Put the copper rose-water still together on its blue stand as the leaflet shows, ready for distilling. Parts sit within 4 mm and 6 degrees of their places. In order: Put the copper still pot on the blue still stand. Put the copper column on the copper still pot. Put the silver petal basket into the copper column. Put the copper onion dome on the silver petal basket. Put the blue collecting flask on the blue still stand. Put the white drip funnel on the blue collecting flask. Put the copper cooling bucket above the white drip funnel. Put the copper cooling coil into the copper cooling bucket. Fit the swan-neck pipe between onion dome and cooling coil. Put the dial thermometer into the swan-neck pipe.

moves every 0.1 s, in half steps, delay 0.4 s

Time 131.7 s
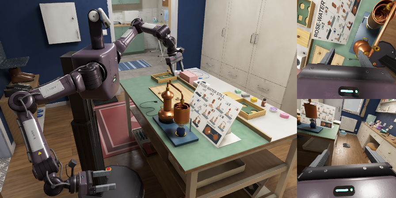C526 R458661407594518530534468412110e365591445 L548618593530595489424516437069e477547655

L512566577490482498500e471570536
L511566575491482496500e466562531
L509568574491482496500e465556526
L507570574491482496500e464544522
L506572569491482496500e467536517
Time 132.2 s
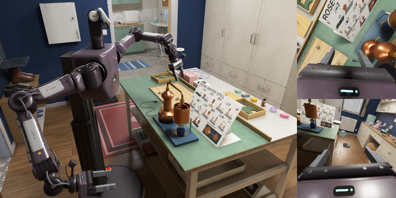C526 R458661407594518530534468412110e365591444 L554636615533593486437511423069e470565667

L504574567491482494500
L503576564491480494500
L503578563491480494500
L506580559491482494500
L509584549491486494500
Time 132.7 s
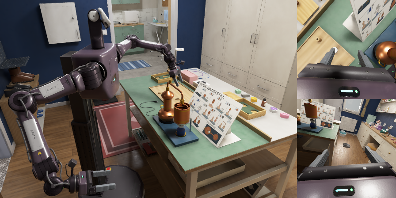C526 R458661407594518530534468412110e365591444 L557656634540590484452505412069e461577672

L511580538493488494500
Re500500502 L513566522e527518490
L513546505499498498500
L504524499
L500504498
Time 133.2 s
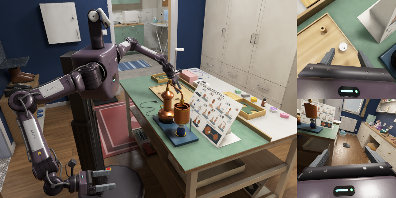C526 R458661407594518530534468412110e365591444 L559679650547587484467500406069e462581672

hold
hold
hold
hold
L500498498
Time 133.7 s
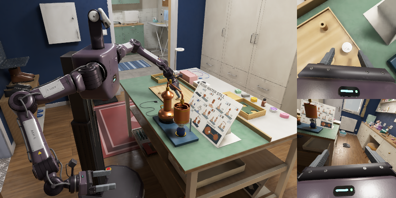C526 R458661407594518530534468412110e365591445 L561686651548586484468500405069e466583670

hold
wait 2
L507518496
L514538493502498500500
L516546494
L516542494
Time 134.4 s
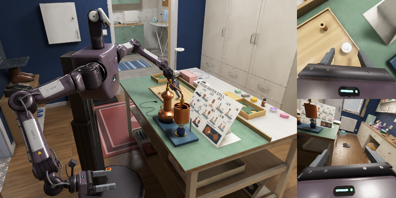C526 R458661407594518530534468412110e365591445 L561686650548586484468500405069e466583670

L511532497
L507522498
L502510499
hold
hold
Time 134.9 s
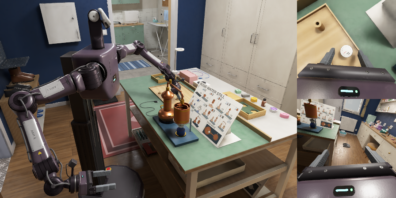C526 R458661407594518530534468412110e365591445 L565696648547587485469500405069e475588666

hold
hold
L498498501
hold
L498498501
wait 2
L500498500500500500460
L498498500500500500460
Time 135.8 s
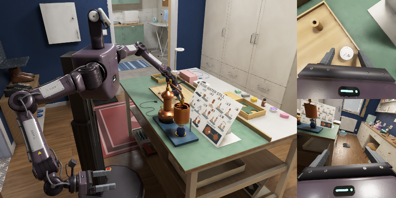C526 R458661407594518530534468412110e365591445 L566698649547587485469500405069e476588665

L498498500500500500460
hold
L500498502500500500469
hold
L498500500
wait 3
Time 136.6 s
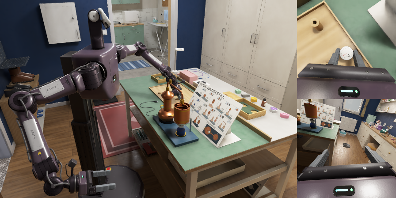C526 R458661407594518530534468412110e365591445 L566698649547587485469500405038e476588665

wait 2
L498476500
L496452499
L496426493
L490410481
L485404468
L480408456
L477412449
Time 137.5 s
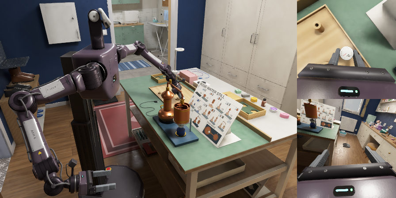C526 R458661407594518530534468412110e365591445 L566692648547587485469501405038e471585668

L476414445
L475416440
L474420438
L472422438
L470422435
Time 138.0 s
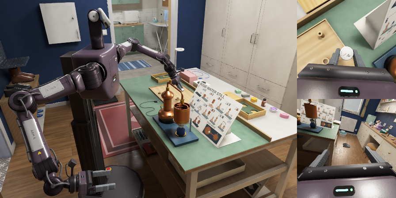C526 R458661407594518530534468412110e365591445 L561666637548587485469501405038e461580672

L469424433
L469426431e521476491
L470428429e527472490
L470428429e532470487
L466432428e537468482
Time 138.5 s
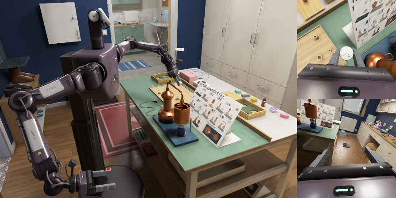C526 R458661407594518530534468412110e365591445 L553644620548587485469501405038e460578672

L467434426e543464477
L467434426e544454472
L467436424e541440467
L464442421e534426461
L464448421e529416449
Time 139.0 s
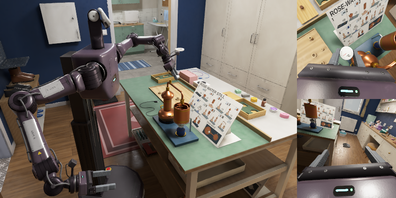C526 R458661407594518530534468412110e365591444 L545625600548587485469501405038e469569668

L467464426e518420451
L470482437e511432453
L480504462e509464471
L491520486e509492490
L496518499
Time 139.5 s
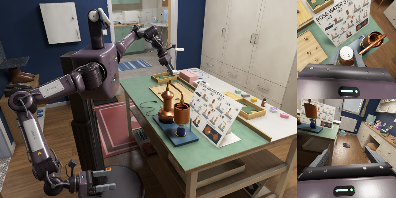C526 R458661407594518530534468412110e365591445 L536609578547587485469501405038e478549656

hold
hold
hold
L498498501
hold
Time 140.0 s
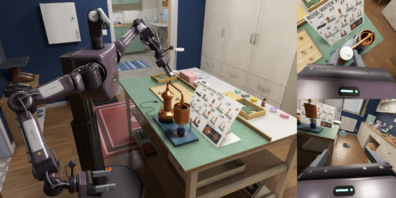C526 R458661407594518530534468412110e365591445 L532611570547587485469501405038e480544651

hold
L499500506
hold
hold
hold
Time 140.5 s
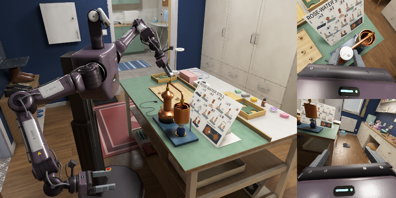C526 R458661407594518530534468412110e365591445 L532611570547587485469501405038e480544651

L498502501
L500506502
L500508502
L498508501
L498510501
L498510501
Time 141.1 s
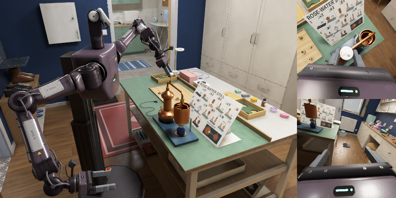C526 R458661407594518530534468412110e365591445 L532612571547587485469501405038e480545651

L498508501
L498508501
L497508503
L497508503
L500510502
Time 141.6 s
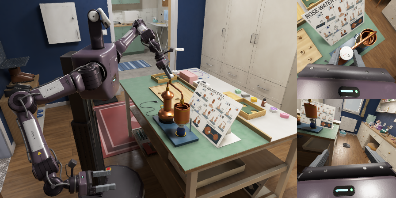C526 R458661407594518530534468412110e365591445 L532614570547587485469501405038e481546651

L500510502
L497506503
L497502503
hold
hold
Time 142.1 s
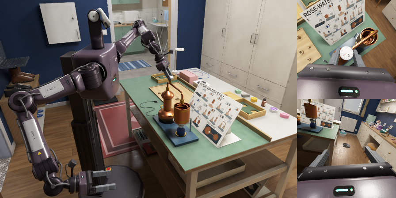C526 R458661407594518530534468412110e365591445 L532617570547587485469501405038e482547651

L498500501498500500522
hold
hold
hold
hold
L499498504
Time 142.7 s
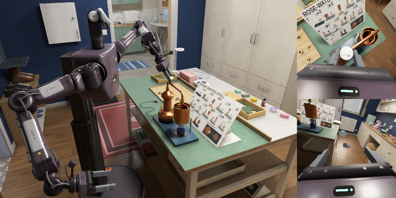C526 R458661407594518530534468412110e365591445 L532618570547587484469500405038e482547652

hold
hold
hold
L488478505
L477452509
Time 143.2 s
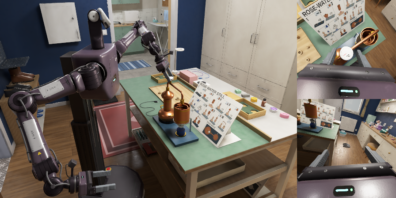C526 R458661407594518530534468412110e365591445 L532618570547587484469500405060e482547652

L469432511e461468507
L462418513e451458507
L460410513e453466507
L462414513e462478505
L468424513e468482503
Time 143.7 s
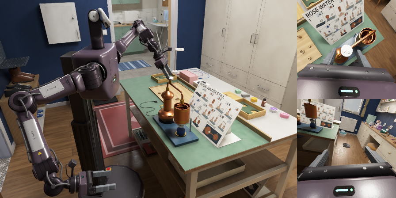C526 R458661407594518530534468412110e365591445 L528609572547587484469500405060e477544654

L475440510
L486466507
hold
L498498501
hold
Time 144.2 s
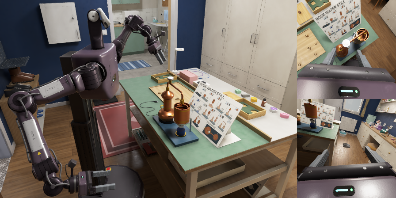C526 R458661407594518530534468412110e365591444 L519587574548586484469500405060e466538656

hold
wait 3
L499500504
hold
hold
hold
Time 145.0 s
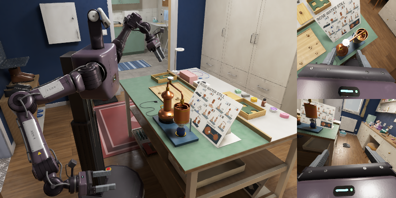C526 R458661407594518530534468412110e365591444 L519586575547587484469500405060e466537656

hold
hold
hold
hold
hold
hold
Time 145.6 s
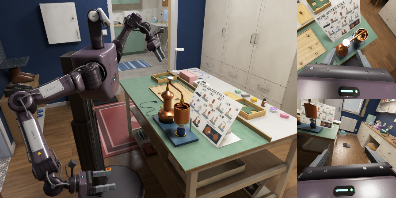C526 R458661407594518530534468412110e365591444 L519586575547587484469500405060e466537656

hold
hold
hold
hold
hold
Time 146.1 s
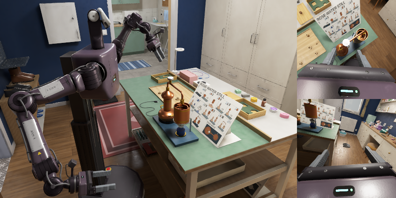C526 R458661407594518530534468412110e365591444 L519586575547587484469500405060e466537656

done
